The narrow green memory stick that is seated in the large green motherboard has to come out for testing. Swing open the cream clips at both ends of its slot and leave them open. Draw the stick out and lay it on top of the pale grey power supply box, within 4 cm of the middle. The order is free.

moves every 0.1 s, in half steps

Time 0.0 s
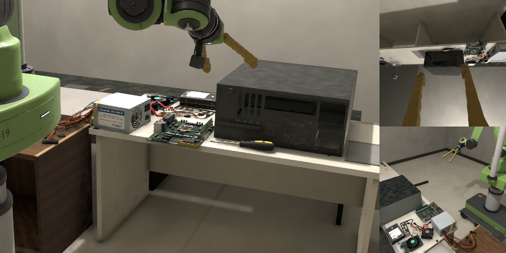C518 R525562561537559572407520532096e439411516

R497498501500500500460
R499498509497498498460
R496500521493492493460
R494502539489486488460
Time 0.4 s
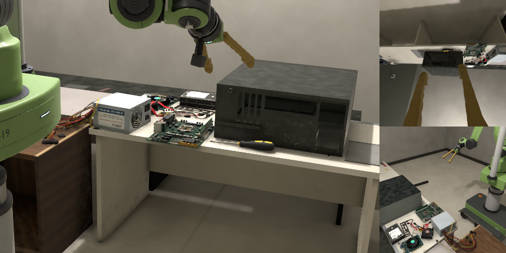C518 R525562563537560571407523529083e438411517

R491502551484484485460
R490504563481480481460
R487504568480478480460
R491504568478476479460
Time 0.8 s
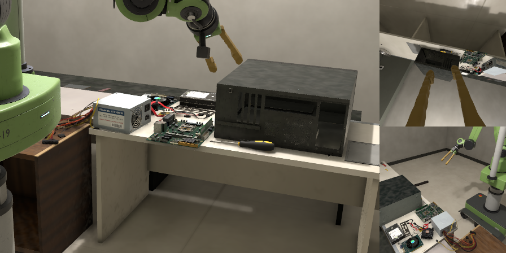C518 R523564576535564568408538512048e436410524

R489502569478476479460
R490504567478476479461
R487504568481476478500
R489504569481476478500
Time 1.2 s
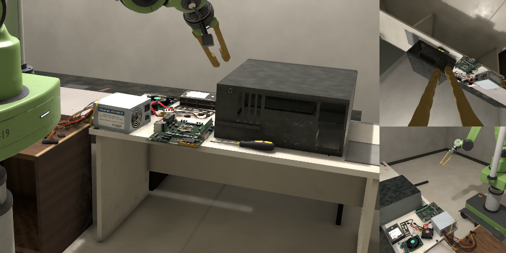C518 R521565592534570563417554485007e432409530

R490504567480478480500
R490504567478478479500
R489504569478476479500
R490504567480476480500
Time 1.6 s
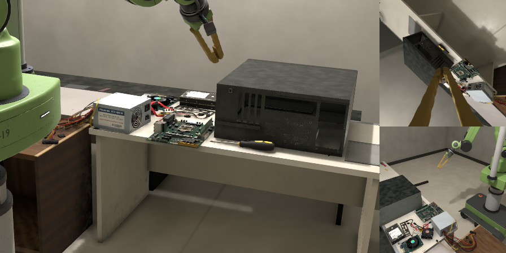C518 R519567607536575556431562462000e430410537

R490504567480478480500
R490504567480476480500
R489504569480476480500
R490506567481476481500
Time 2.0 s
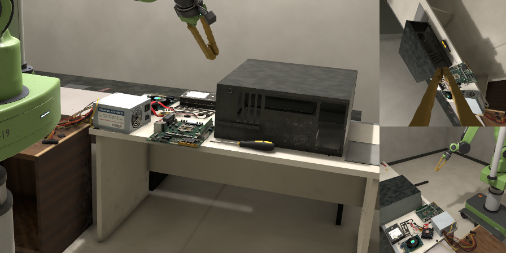C518 R517568621538577551449563441000e429411544

R489506569479474484500
R490504567480472487500
R487504568479470489500
R488506566479470489500
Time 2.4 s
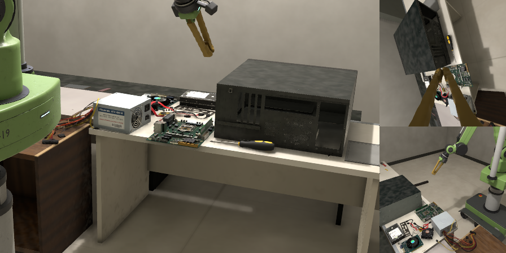C518 R515569634536581546467558425000e429413551

R489504569479470489500
R489504569480470487500
R487506568480470487500
R488506566480472490500
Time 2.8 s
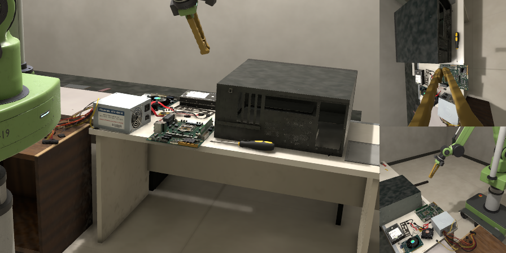C518 R513571651534585540493545411000e429415559

R491506566479472489500
R492506564479470489500
R491510561479470489500
R493512558480472487500
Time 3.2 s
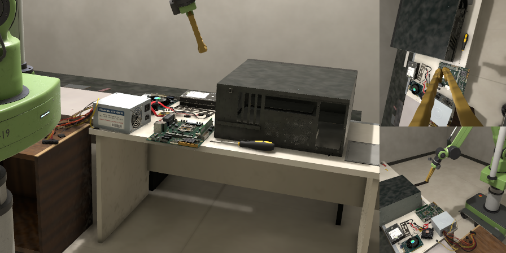C518 R511573664534588533517529406000e430419568

R493514555480472487500
R495514552479470489500
R497518548479470489500
R498522547479470489500
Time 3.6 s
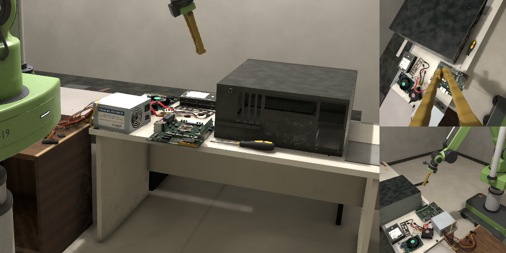C518 R511577675535590527539512409000e431424577

R501528543480470490500
R502534544481470492500
R503542543479470496500
R507548538479468496500
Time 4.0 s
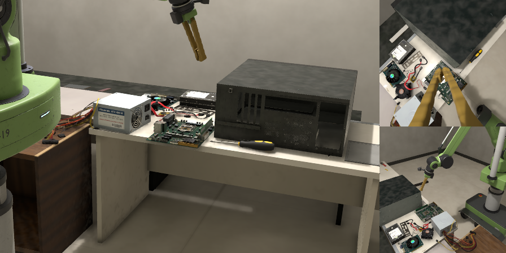C518 R512585684534592521560496420000e434432587

R509554530479468496500
R512558522481470497500
R515562517481470497500
R517562514479468496500
